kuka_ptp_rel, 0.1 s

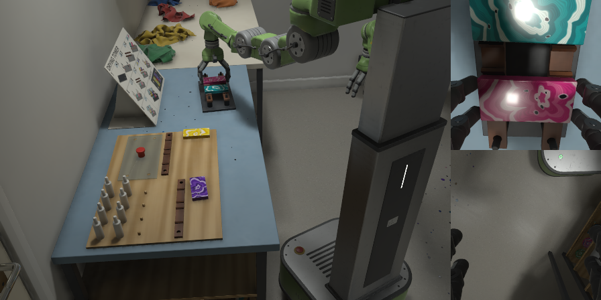R joints 24 -39 63 95 105 165 -9, 338 -311 22, 0 0 -100, 0 100 0, 126, tips 18 -74 147, 18 74 147, -18 74 147, -18 -74 147. L joints 2 61 8 25 140 117 27, 703 225 62, -1 1 -100, 35 94 0, 98, tips 18 58 148, 18 -56 147, -18 -56 147, -18 57 146. Torso joints 666. Base. Camera -830 936 887, 73 -35 -58, -47 -88 -5

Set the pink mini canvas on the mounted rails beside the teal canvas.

L: PTP_REL {A1 -0.01, A2 0.40, A3 0.00, A4 -0.23, A5 -0.14, A6 0.26, A7 -0.13}
L: GRIP(100.7)
L: SET_thumb({thumb_x 0.0, thumb_y 1.9, thumb_z -0.1})
L: SET_index({index_x 0.0, index_y -1.9, index_z -0.2})
L: SET_middle({middle_x 0.0, middle_y -1.9, middle_z -0.2})
L: SET_ring({ring_x 0.0, ring_y 1.2, ring_z -0.3})
